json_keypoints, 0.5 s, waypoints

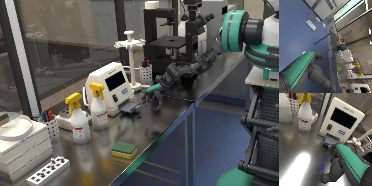R 337 -521 68, 23 -1 -97, -11 -99 -1, 40, tips 15 10 117, 15 85 118, 6 45 65, -10 41 58, -22 41 52. L 501 75 221, -5 -99 -13, -93 -1 37, 96, tips 15 12 123, 21 -106 124, 4 -106 125, -13 -107 122, -28 -104 102. Camera 1524 229 764, -76 -52 -40, -54 84 -8
{"right": {"points": [309.6, -519.7, 185.4, 340.0, -491.1, 68.9, 333.2, -551.0, 68.0], "thumb": [15.3, 9.5, 116.6], "index": [14.9, 85.1, 117.5], "middle": [6.4, 44.6, 64.5], "ring": [-9.8, 41.4, 57.6], "little": [-21.9, 41.4, 52.1]}, "left": {"points": [506.3, 194.3, 236.2, 447.0, 75.0, 242.4, 554.6, 75.8, 199.0], "thumb": [15.1, 12.0, 123.1], "index": [21.1, -105.6, 124.2], "middle": [4.0, -106.2, 125.3], "ring": [-12.6, -106.9, 121.5], "little": [-28.1, -104.4, 102.2]}}

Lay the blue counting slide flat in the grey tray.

{"right": {"points": [303.8, -559.4, 189.5, 341.8, -560.5, 73.4, 311.6, -594.3, 72.7], "thumb": [15.2, 14.8, 115.9], "index": [15.9, 78.3, 117.3], "middle": [6.4, 44.7, 64.6], "ring": [-9.9, 40.9, 58.1], "little": [-21.3, 40.6, 52.5]}, "left": {"points": [506.5, 194.3, 235.9, 447.2, 75.0, 242.2, 554.8, 75.7, 198.7]}}
